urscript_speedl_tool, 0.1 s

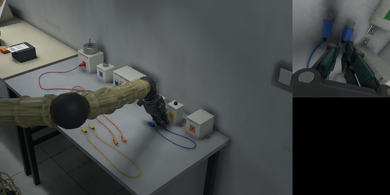R 94 979 1370, 35 92 19, 61 -37 70, 14. Base. Camera 1005, 1 53 85, 100 -2 0

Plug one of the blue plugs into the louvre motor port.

speedl(in_tool([0.000, 0.000, 0.000, 0.00, 0.00, 0.00]), a=5)
rq_move(224)
set_base([0.000, 0.000, 0.00])
